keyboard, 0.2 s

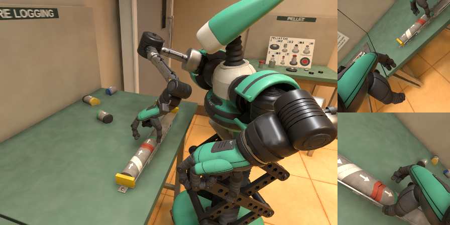R -60 420 622, 1 100 1, -96 1 28, 67, tips 15 6 125, 24 87 125, 6 88 125, -10 40 65, -22 39 57. L 94 316 295, 1 100 1, 89 0 -45, 68, tips 15 -5 125, 24 -88 126, 6 -89 125, -10 -40 66, -22 -39 59. Base. Camera 478, 2 45 89, 100 -4 0

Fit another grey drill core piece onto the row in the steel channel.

R> a20 r16 w19 q6 little 1 0 2
